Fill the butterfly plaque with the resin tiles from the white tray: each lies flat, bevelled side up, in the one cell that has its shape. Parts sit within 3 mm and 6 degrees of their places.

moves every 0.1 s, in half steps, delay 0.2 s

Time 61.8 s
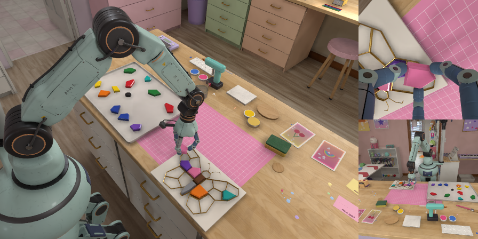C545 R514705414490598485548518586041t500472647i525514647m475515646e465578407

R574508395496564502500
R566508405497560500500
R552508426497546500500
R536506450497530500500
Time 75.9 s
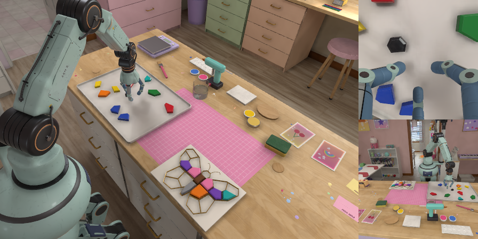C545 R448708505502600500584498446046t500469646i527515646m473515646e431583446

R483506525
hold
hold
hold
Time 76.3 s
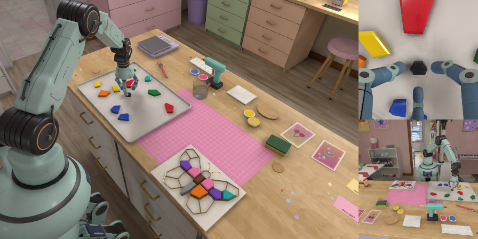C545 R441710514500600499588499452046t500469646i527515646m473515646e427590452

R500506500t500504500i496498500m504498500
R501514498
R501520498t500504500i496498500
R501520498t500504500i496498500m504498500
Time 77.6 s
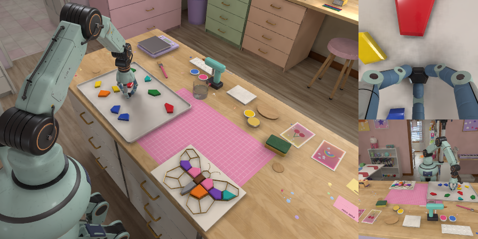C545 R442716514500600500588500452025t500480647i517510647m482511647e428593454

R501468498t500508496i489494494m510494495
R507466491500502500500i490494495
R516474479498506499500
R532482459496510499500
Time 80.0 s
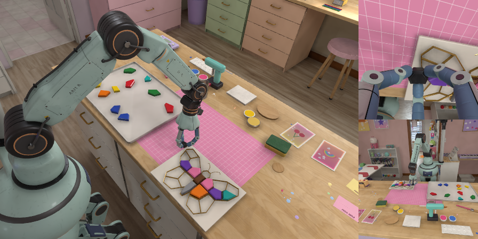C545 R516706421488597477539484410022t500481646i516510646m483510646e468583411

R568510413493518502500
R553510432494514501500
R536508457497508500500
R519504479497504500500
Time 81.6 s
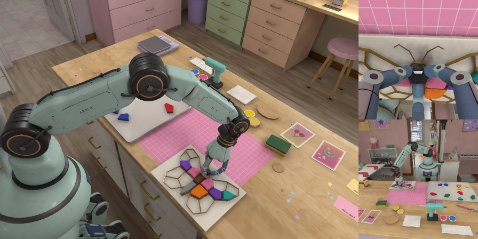C545 R537712395470594484523490403022t500481646i516510646m483510646e485603395

hold
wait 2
R500502500t500504499i495497498m505497498
Rt500501500i499500500m501500500
R500500500t500498500i502501500m498501500
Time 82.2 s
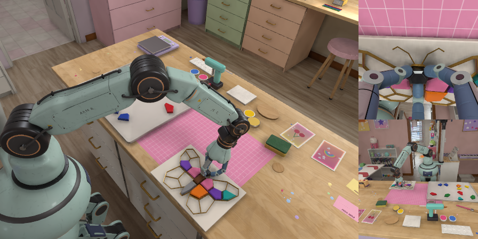C545 R537713395470594484523490403022t500481646i516510646m483510646e486604395

R500496500t500496500i504502500m496502500
R500486500t500489500i510506500m491505500
R499476502t500484500i515508500m486508500
R491474508t500488500i512507500m489507500
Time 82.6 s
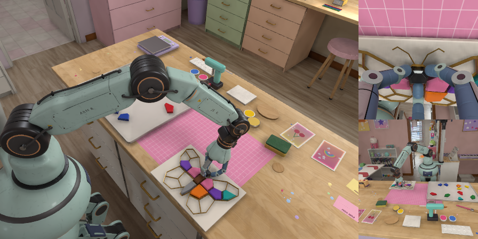C545 R537713395471594484523490403027t500479646i518511646m481511646e486604395

R479478517501498498500i507504500
R459484536502492497500t500498500
R438488553504490495500
R420490567504488495500
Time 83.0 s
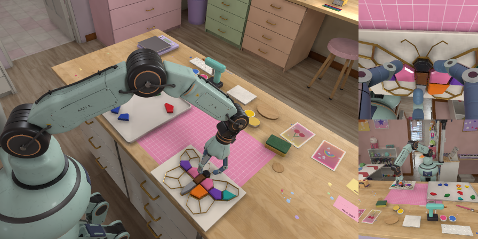C545 R535708397471594484523490403056t500464646i531518647m469518646e483599395

R410492577505486494500
R403494582505484494500
R405494580505484494500
R407494580506484495500
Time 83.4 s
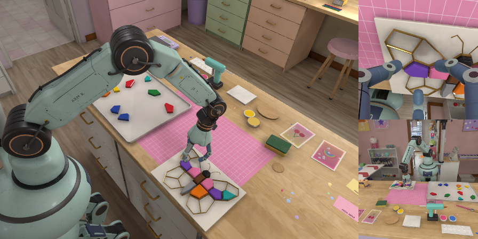C545 R518706411477596484532492406058t500463646i532518647m468519646e473586403

R406496582506484495500
R403498582506484495500
R405500580506486495500
R403500582506486495500
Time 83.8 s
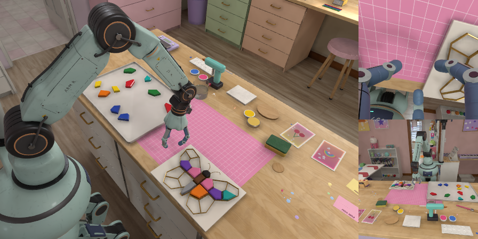C545 R498705428484598485543493410058t500463646i532518647m468519646e461576412

R405502580508484496500
R405504580508484496500
R405504580508484496500
R405506580508484496500
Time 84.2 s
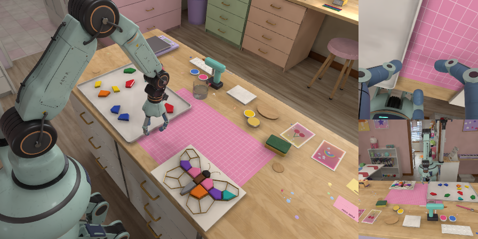C545 R477705446490599488553495415058t500463646i532518647m468519646e449571421

R405508580508486496500
R405508580508484496500
R407510580508484496500
R409512578510486497500
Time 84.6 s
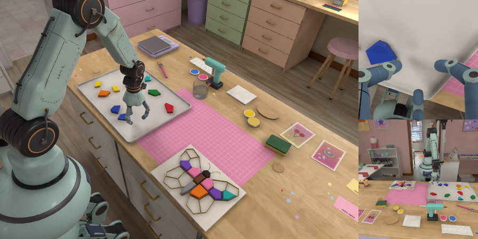C545 R455706463496600493563497422058t500463646i532518647m468519646e437570429

R416512572508486499500
R434510555506490499500
R455508538506494499500
R478506518503496500500
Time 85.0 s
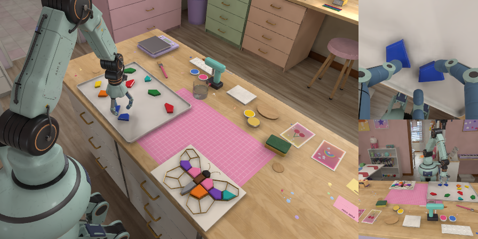C545 R436709480499600498571499430058t500463646i532518647m468519646e427572438

hold
R502500501502500501500
hold
R500500500
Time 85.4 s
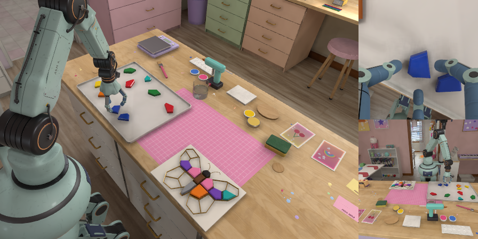C545 R429710485500600499574499432058t500463646i532518647m468519646e424574441

R500502500t500505500i496497500m504498500
R500514500
R501528498i496498500m504498500
R501530498t500505500i496498500m504498500
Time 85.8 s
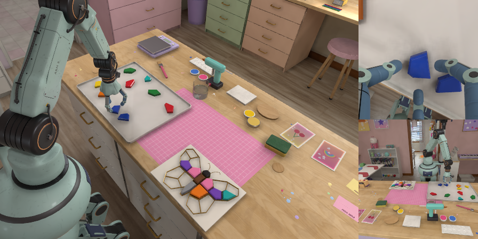C545 R430710485500600500574500432056t500464646i531518647m468518646e424574441

R500522500i496498500m504498500
R498512499t500505500i496498500m504497500
Rt500505500i496498500m504497500
Ri496498500m504497500
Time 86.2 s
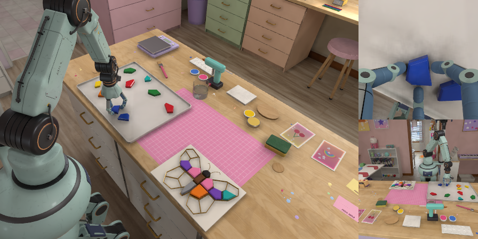C545 R430715485500600500574500432044t500471646i526515647m473516646e425577444

Rt500499500i501500500m504498500
Rt500503499i496497499m503498499
Rt500507498i492495497m507496497
hold
R502498501t500506498i492495497
R502482501
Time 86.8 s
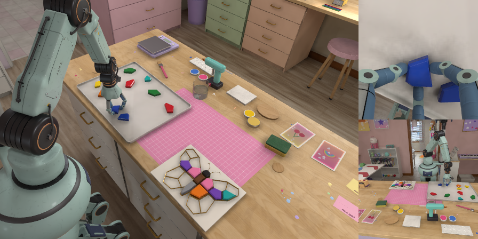C545 R429716485500600500574500432038t500474647i524514647m477513647e425578444

R501468498
R507466491500498500500
R522472482500492500500
R543482465500484503500
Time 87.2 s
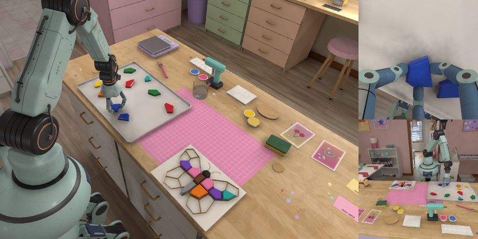C545 R430712485500600500574500432037t500474647i524514647m477513646e424575442

R562488447502478504500
R581488431502472504500
R594490418501468506500t500507497i491494496m507496497
R599490415501466506500t500508497i490493496m508495497
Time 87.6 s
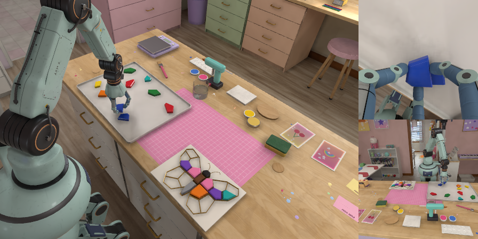C545 R436708479498600501579502439037t500474647i524514647m477513646e429570435

R598492416499464504500i489493495m509494496
R597492418499464504500t500508497
R598494416499466504500
R596496415499466504500
